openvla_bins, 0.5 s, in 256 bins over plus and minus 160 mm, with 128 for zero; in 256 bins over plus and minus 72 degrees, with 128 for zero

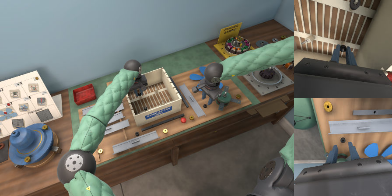R 318 10 937, 11 57 81, -52 -66 54, 34. L -46 -26 1037, 12 57 81, -94 34 -11, 19. Base. Camera 879, -11 -58 -81

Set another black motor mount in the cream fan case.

129 132 133 128 128 128 79 127 124 121 128 128 128 67 128 128 128
